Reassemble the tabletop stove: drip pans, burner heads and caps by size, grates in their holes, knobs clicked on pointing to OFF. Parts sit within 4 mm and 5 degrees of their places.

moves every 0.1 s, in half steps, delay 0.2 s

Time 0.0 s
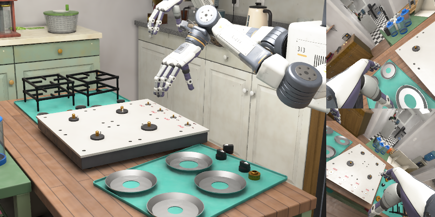C518 R507570713500600500415500447096t515488623i521606624m504606625r487607622l472604602e564580771 L511595593500600500585500553096t515512623i521394624m504394625r487393622l472396602e593584562

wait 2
Li501500500r500511501l500502501
Li502500500m501500500r500542494l502524507
Li502500500m502500500r502563467l506554496
Lr503551448l507561468
Lr502523457l505538455
Ll501511465
Ll500500486
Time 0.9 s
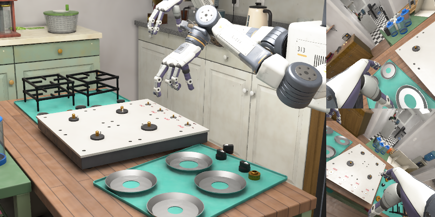C518 R507570713500600500415500447096t515488623i521606624m504606625r487607622l472604602e564580771 L511595593500600500585500553096t515512623i523395624m506394625r489457591l477451597e593584562

Lr500500498l500498495
Lr500500498l500499497
Ri501500500r500489501l500498501 Lr500500498
Ri502500500m501500500r500458494l502476507 Lr500500498l501500499
Ri502500500m502500500r502437467l506446496 Ll501500499
Rm502500500r503450448l507439468 Lr500500498
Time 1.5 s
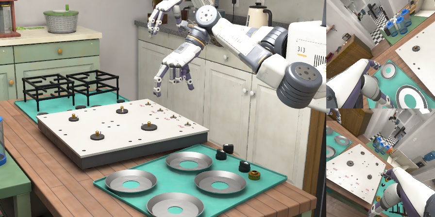C518 R507570713500600500415500447096t515488623i521606624m504606625r487604622l472604603e564580771 L511595593500600500585500553096t515512623i523394624m506394625r490461569l478461561e593584562

Rr502477457l505462455 Lr500499499
Rl501489465 Lr500499499
Rl500500486
Rr500500498l500502495
Rr500500498l500501497
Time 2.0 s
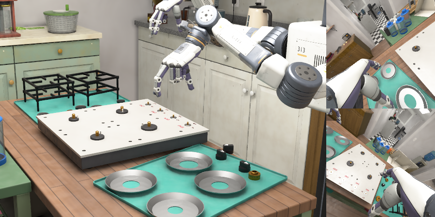C518 R507570713500600500415500447096t515488623i523606624m506606625r490539571l479538566e564580771 L511595593500600500585500553096t515512623i523394624m506394625r490460567l479461560e593584562

R499500497r500500498
R499502493500498500500r500500498
R499502488l501500499
R500502487499496502500
R500502482501496503500r500501499
R499504479501494503500
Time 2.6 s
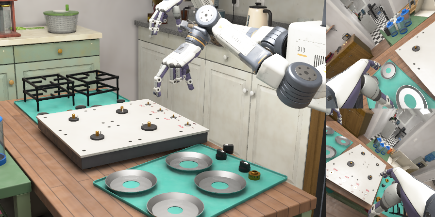C518 R507570712500600500415500447096t515488623i523606624m506606625r490539568l478539560e563579770 L511595593500600500585500553096t515512623i523394624m506394625r490460566l479461560e593584562

R499504475499494502500r500501499
R500504473499494502500
R500504469501492503500
R502506470501492503500
R502506470501492503500
